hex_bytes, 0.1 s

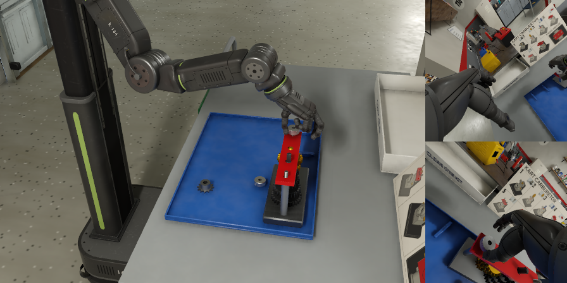R 180 646 940, 0 100 0, 97 0 -25, 51, tips 12 8 104, 20 72 105, 6 72 105, -8 34 55, -18 33 50. L 122 311 1201, 0 100 0, -98 0 22, 81, tips 13 10 103, 18 -89 104, 3 -90 105, -11 -90 102, -24 -88 86. Base. Camera 797, -2 58 82, 100 4 0

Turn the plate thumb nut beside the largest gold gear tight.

8057FE7FD8008008008988117EC8028008008008008008008008008008008008007FC8007FF800800800000800800800800800800800800800800800800800800800800800800
